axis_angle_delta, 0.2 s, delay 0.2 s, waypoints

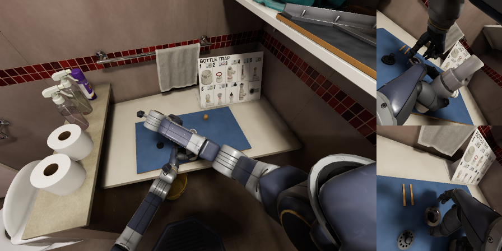R 580 -48 877, -1 0 -100, 76 -65 0, 76, tips 15 1 124, 24 92 126, 7 92 125, -10 40 66, -21 39 60. L 452 -124 896, 25 -96 -14, -97 -25 0, 51, tips 16 -10 124, 24 -75 126, 6 -76 125, -10 -43 56, -22 -42 51. Base. Head -14 52. Camera 106 -18 1520, 59 -15 -79, -24 -97 0

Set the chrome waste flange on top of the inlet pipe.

right position: -0.2 0.0 -4.2; rotation: 0.25 -0.37 0.89 0.5; gripper: 7.6; thumb: 0.0 0.0 0.0; index: 0.0 0.0 0.0; middle: 0.0 0.0 0.0; ring: 0.0 0.1 -0.2; little: 0.0 0.0 0.0
left position: 0.0 0.0 0.0; rotation: 1.00 -0.06 0.03 0.6; gripper: 3.6; thumb: 0.2 -3.8 -0.8; index: -0.1 1.7 -0.4; middle: -0.1 1.9 -0.7; ring: 0.0 0.0 0.0; little: 0.0 0.0 0.0
base: 0.0 0.0 0.0
head: 0.1 0.0
